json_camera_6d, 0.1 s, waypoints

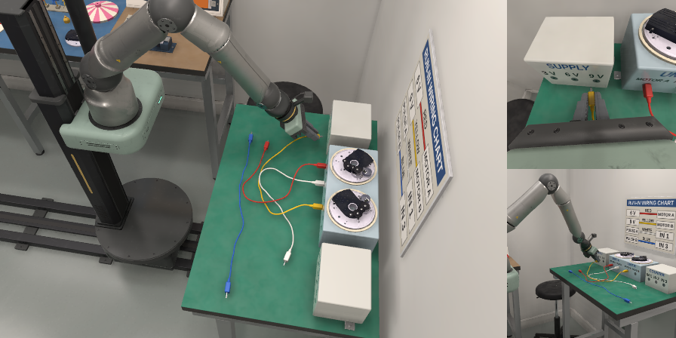R 188 -107 1327, 68 44 59, 1 79 -61, 12. Camera 1042, 0 -61 -79
{"arm": {"position": [0.188, -0.107, 1.327], "rotation": [0.732, -0.417, -0.538, 0.007, 0.795, -0.607], "gripper": 0.012}}

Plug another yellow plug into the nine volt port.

{"arm": {"position": [0.195, -0.099, 1.327], "rotation": [0.727, -0.331, -0.602, -0.145, 0.783, -0.605], "gripper": 0.000}}
